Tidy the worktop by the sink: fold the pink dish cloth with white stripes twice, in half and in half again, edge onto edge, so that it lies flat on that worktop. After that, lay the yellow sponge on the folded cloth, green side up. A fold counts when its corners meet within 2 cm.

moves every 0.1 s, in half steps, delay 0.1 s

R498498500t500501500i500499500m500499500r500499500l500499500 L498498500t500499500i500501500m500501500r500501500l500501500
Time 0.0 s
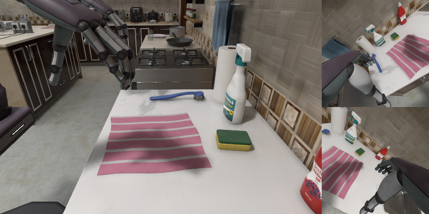C528 R466530336500600500600500499114t515476637i521609641m504609641r487610636l472611618e353464301 L447530437500600500400500501114t515524637i521391641m504391640r487390636l472389618e329464450

R500508504t500511502i500488500m500488500r500488500l501490503 L503508492t500489502i500512500m500512500r500512500l501510503
R503526508500498500500 L512526481500498500500
R508550517500496500500t500517502i500488500m500488500r500488500l500485501 L525550466500496500500t500483502i500512500m500512500r500512500l500515501
R514570521500494500500t500514500i500488500m500488500r500488500l500488500 L537570453500494500500t500486500i500512500m500512500r500512500l500512500
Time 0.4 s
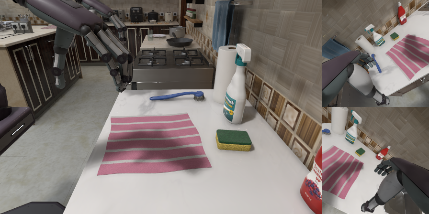C528 R466532337500600500600500500098t515486639i521598641m504599641r487599636l473601621e353464301 L448532435500600500400500500098t515514639i521402641m504402640r487401636l473399621e330464450

R520584526500494500500t500512500i500488500m500488500r500488500l500490499 L547586446500494500500t500488500i500512500m500512500r500512500l500510499
R523592528500492500500t500510500i500488500m500488500r500488500l500489500 L554592443500494498500t500490500i500512500m500512500r500512500l500511500
R529594531t500511500i500488500m500488500r500488500l500488500 L558598443500494498500t500489500i500512500m500512500r500512500l500512500
R535596530500494498500t500511500i500488500m500488500r500488500l500488500 L562598444500494498500t500489500i500512500m500512500r500512500l500512500
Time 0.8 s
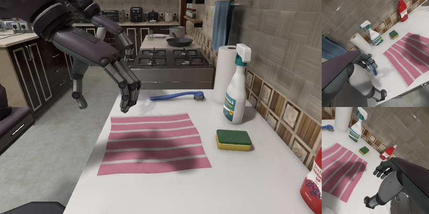C528 R470546341499600500600501504068t515501640i521584641m504584641r488585636l473586621e360465304 L457546427500600500400500496068t515499640i521416641m504416641r488415636l473414621e342464450

R539596528500494498500t500508500i500488500m500488500r500488500l500489500 L565598448498494498500t500492500i500512500m500512500r500512500l500511500
R543596528502494498500t500505500i500495500m500495500r500495500l500495500 L569596452498494498500t500495500i500505500m500505500r500505500l500505500
R544592526502494500500t500504500i500495500m500495500r500495500l500496500 L567592456t500496500i500505500m500505500r500505500l500504500
R542586524502494500500t500497500m500499500 L564586460500496498500t500503500m500501500
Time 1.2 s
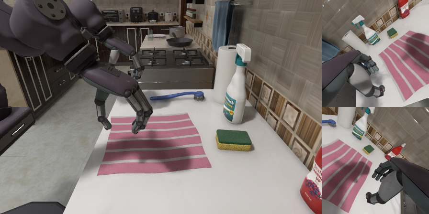C528 R477562346500600500600500507046t515511640i521572641m504572641r488573636l473574621e370468308 L468562419500600500400500493046t515489640i521428641m504428641r488427636l473426621e359467449

R536572520t500508499i500491498m500494499 L553572467500496498500t501492499i500509498m500506499
R527554515500496498500t500501500i500499500m500499500 L541556476t500499500i500501500m500501500
R517532510t500499500 L526534484t500497500
R508516505t500499500i500504501 Li500496501
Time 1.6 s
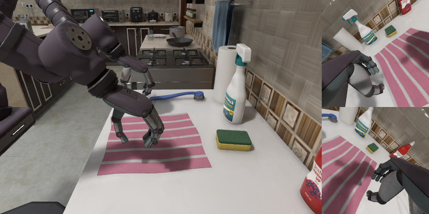C528 R483574349499600500600501510037t515515639i521566640m504568640r488570636l473573621e381472314 L477574414500600500400500491037t516485639i521433640m504432640r488430636l473427621e375472448

hold
Rt500502500
L498498500500498500500
hold
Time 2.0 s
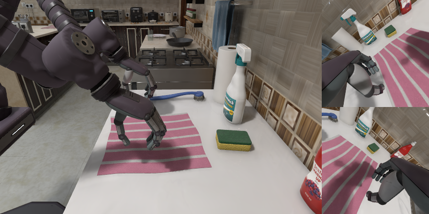C528 R484575349500600500600500510040t515514640i521569641m504570641r488570636l473573621e382473315 L478575413500600500400500491040t515485640i521431641m504431641r488430636l473427621e377474447

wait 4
R496498500 L496498500
R496496500
L496496500
hold
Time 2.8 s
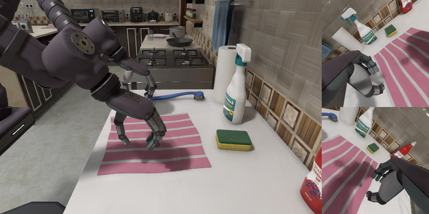C528 R484575349500600500600500510040t515514640i521569641m504570641r488570636l473573621e382473315 L478575413500600500400500490040t515485640i521431641m504431641r488430636l473427621e377474447

hold
hold
R510516501 L512516499
R526534503 L526534501
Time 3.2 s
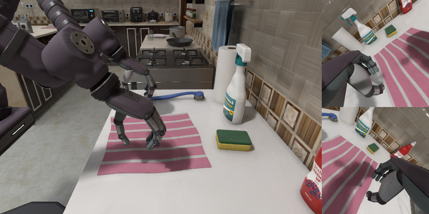C528 R484575349500600500600500510040t515514640i521569641m504570641r488570636l473573621e382473315 L478575413500600500400500490040t515485640i521431641m504431641r488430636l473427621e377474447

R540552504 L542552502
R548558503 L548560505
R540556502 L540556504
R528548503 L528550503
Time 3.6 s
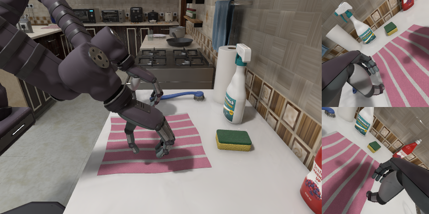C528 R490583350500600500600500510040t515514640i521569641m504570641r488570636l473573621e389477318 L485583413500600500400500490040t515485640i521431641m504431641r488430636l473427621e384478447

R516540502 L514540501
R508536501 L506536499498502500500
R502534498 L502534500
R500532498500502500500 L500532500
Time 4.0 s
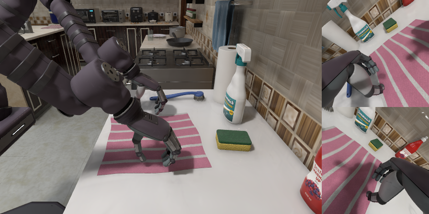C528 R493591350500600500600500510040t515514640i521569641m504570641r488570636l473573621e394481322 L487591413500600500400500491040t515485640i521431641m504431641r488430636l473427621e390482447

R498522500 L498522500
hold
hold
R496500500
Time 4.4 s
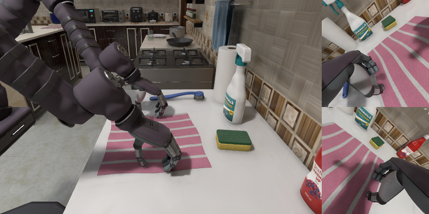C528 R494594350500600500600500509040t515514640i521569641m504570641r488570636l473573621e396483323 L488594414500600500400500491040t515485640i521431641m504431640r488430636l473427621e392484447

hold
hold
hold
R498504500 L498504500
R498506500 L498508500
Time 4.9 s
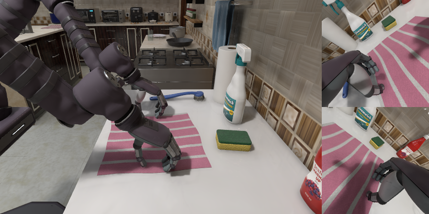C528 R494594350500600500600500509040t515515640i521569641m504570641r488570636l473573621e396483323 L488594414500600500400500491040t515485640i521431641m504431640r488430636l473427621e392485448

R498508500
hold
hold
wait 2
R498506500
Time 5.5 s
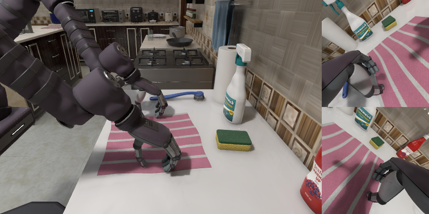C528 R494594350500600500600500509040t515514639i521569640m504569640r488570636l473573621e396483322 L488594414500600499400500491040t515486640i521431640m504431640r488430636l473427621e393485448

Rt500505500i500495500m500495500r500495500l500495500 L498506500t500495500i500504500m500504500r500505500l500505500
R498504500
Rr500495500l500495500 Li500504500m500504500r500505500l500505500
Rt500504500i500495500m500495500r500495500l500495500 Lt500495500i500504500m500504500r500505500l500505500
Rt500504500r500495500l500495500 Li500504500m500504500r500505500l500505500
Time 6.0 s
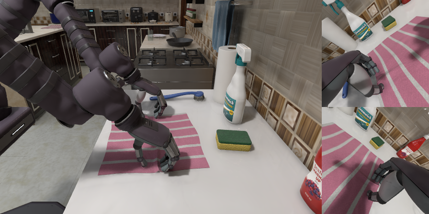C528 R493594350500600500600500509033t515517640i521565640m504565640r488565636l473567621e396483323 L488594413500600499400500491034t515484640i521435640m504435640r488435636l473433621e393485447

Rt500504500i500495500m500495500r500495500l500495500 Lt500495500i500504500m500504500r500505500l500505500
R498504498t500505500i500496500m500495500r500495500l500495500 Lt500495500i500504500m500504500r500505500l500505500
Ri500496500r500495500l500495500 Li500504501m500504501r500505500l500505500
Rt500505500i500496500m500495500r500495500l500495500 Lt501495500i500504501m500504501r500505500l500505500
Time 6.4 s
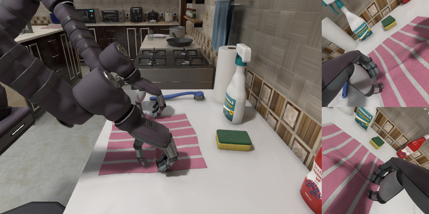C528 R493594350500600500600500509025t515519640i521559640m504558640r488558636l473561621e396483323 L488594413500600499400500491026t514481640i521440640m504440640r488442636l473439621e393485447

Rt501500500i500496500m500495500r500495500l500495500 Lt501494500i500504500m500505500r500505500l500505500
Ri500496500r500495500l500495500 Lt500494500i500505500m500505500r500505500l500505500
Ri500496500m500495500r500495500l500495500 L496506500t500494500i500505500m500505500r500505500l500505500
Rt500499500i500496500m500495500r500495500l500495500 Lt500494500i500505500m500505500r500505500l500505500
